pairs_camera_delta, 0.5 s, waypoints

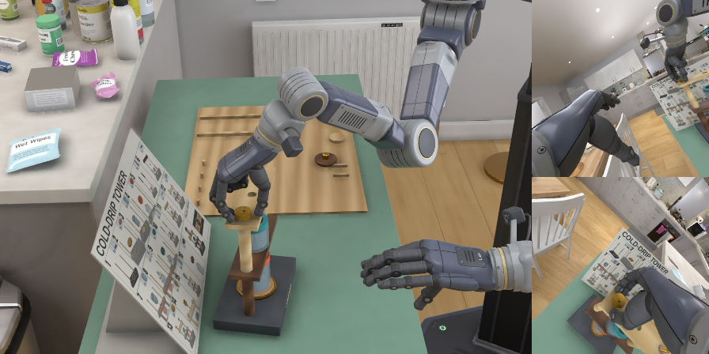R -38 59 1279, 8 84 54, -99 10 -2, 34, tips 15 23 124, 24 71 126, 6 72 125, -10 41 60, -22 40 55. L 190 159 1076, -69 53 49, 72 53 45, 96, tips 15 12 123, 21 -106 124, 4 -106 125, -13 -107 122, -28 -104 102. Base. Camera 1013, -3 -84 -54

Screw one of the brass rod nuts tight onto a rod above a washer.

R: position x=-1 y=+0 z=+1 rotation rx=-2.3 ry=-50.7 rz=-31.8 thumb thumb_x=+0 thumb_y=+0 thumb_z=+0 index index_x=-1 index_y=+0 index_z=+0 middle middle_x=+1 middle_y=+0 middle_z=+0 ring ring_x=+0 ring_y=-2 ring_z=+4 little little_x=+1 little_y=-2 little_z=+3 | L: position x=+0 y=+0 z=+0 rotation rx=+0.0 ry=+0.0 rz=-0.1 | base forward=+0 left=+0 turn_left=+0.0
